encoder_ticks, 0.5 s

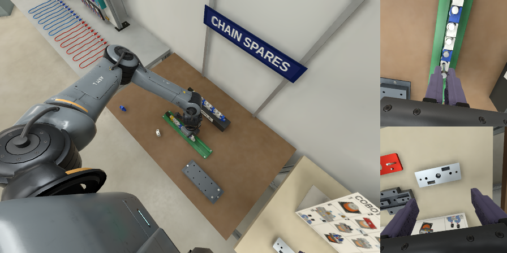R joints -59 123 1 107 -26 2 127, 340 -486 187, 0 0 -100, 0 100 0, 94. L joints 66 43 -107 96 -57 -20 51, 392 240 100, -1 0 -100, 100 2 -1, 11. Torso joints 674. Base. Head 47 69. Camera 198 41 921, 25 26 -93, 73 -68 0
1379,3452,2054,3263,1750,2066,3493,94,2794,2537,825,3138,1397,1816,2624,11,674,0,0,2048,2581,2830

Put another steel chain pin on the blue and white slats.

1379,3452,2054,3263,1750,2066,3493,94,2770,2521,822,3097,1426,1822,2597,0,674,0,0,2048,2581,2830
